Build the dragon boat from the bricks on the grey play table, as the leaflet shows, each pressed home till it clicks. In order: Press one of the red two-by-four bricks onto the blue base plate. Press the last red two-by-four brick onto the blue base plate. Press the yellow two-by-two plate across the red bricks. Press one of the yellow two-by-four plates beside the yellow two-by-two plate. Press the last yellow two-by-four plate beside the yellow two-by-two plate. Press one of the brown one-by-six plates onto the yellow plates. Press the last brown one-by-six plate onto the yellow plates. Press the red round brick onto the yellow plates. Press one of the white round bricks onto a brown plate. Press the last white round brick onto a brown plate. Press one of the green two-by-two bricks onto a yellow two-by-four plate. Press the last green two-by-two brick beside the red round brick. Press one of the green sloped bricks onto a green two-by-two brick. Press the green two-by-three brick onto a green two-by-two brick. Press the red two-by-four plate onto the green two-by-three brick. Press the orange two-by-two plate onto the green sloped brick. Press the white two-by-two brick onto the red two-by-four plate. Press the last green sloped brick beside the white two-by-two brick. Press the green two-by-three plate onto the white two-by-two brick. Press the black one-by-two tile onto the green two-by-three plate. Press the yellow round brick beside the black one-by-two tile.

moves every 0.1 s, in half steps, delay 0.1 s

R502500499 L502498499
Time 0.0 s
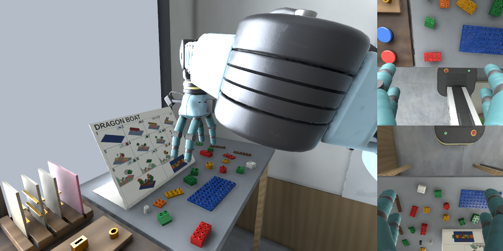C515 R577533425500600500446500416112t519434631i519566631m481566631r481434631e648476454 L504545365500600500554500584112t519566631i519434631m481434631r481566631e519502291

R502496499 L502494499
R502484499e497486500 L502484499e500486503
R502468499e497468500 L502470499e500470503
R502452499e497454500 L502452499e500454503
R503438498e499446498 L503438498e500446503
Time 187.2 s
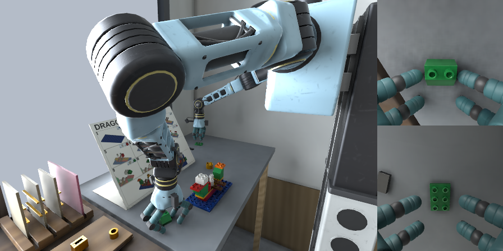C515 R515597528500600500527500596041t519472612i519529613m481528612r481472613e579507502 L484606365500600500579500561034t518524611i519475611m481475611r481525611e485498309

Lt500499499i500498500m500498500r500502500
Lt500494497i500505497m500504498r500496498
Lt500490493i500514492m500511493r500489493
Lt500487491i500520487m500517488r500483488
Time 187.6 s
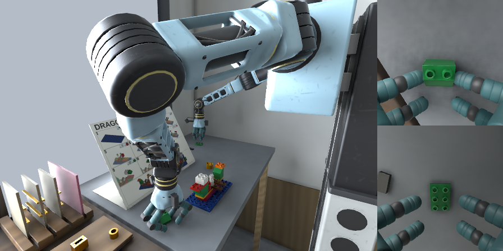C515 R515597528500600500527500596041t519472612i519529613m481528612r481472613e579507502 L484606365500600500579500561027t518520609i519477610m481479609r481521609e485498309

Lt500490492m500513491r500487491
L503498500t500486494i500519486m500507495r500493495
L503494500t500488495i500517488m500500501r500501501
L503482500t500490497i500515490m500497503r500504503
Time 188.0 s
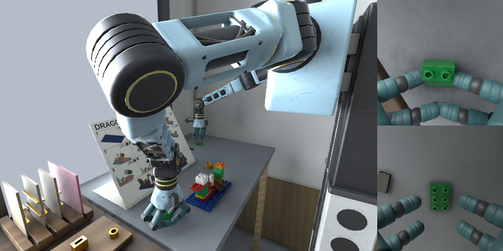C515 R515597528500600500527500596041t519472612i519529613m481528612r481472613e579507502 L484606365500600500579500561025t519518608i519477610m481493601r481507601e485498309

L502468499t500491497i500513492m500495504r500506504
L508444504500512500500t500493497i500511493m500494504r500506504
L518418512500532500500t500494497i500509494m500494503r500506503
L532408524500558500500t500495498i500509495m500495502
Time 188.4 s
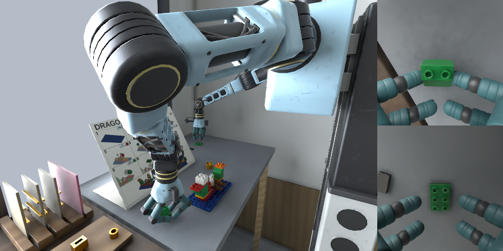C515 R515597528500600500527500596041t519472612i519529613m481528612r481472613e579507502 L485600365500600500582500558026t519518609i519476610m481488605r481513605e486496307

L543414533498582501500i500508495r500503501
L554432540498598501500t500494497i500511494m500499500r500501500
L558450542497606500500t500492496i500514492m500503498r500497498e476488532
L558464542499608498500e471490545
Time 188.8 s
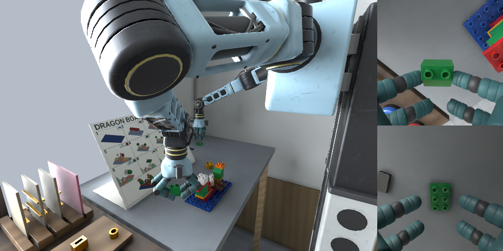C515 R515597528500600500527500596041t519472612i519529613m481528612r481472613e579507502 L491587370499600500597501523026t519518610i519476610m481484606r481516606e487493304

L556472541499604498500i500512493e469490549
L548478537500590500500t500493496m500501500r500499500e473496549
L539482526500568500500i500511494m500499501r500501501e480498541
L526488519500546500500t500494497i500510495m500498502r500502502e486498525
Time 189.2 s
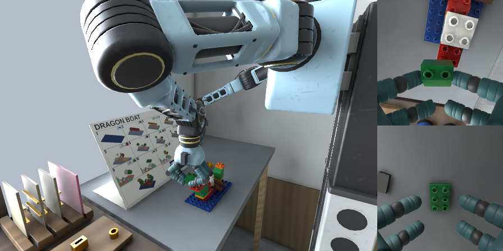C515 R515597528500600500527500596041t519472612i519529613m481528612r481472613e578507502 L501581378499600500591500458026t519518610i519476610m481487604r481513604e482491312

Lm500497501r500503501e492496516
Li500509495
Li500510495m500499500r500501500
Li500511494m500501499r500499499
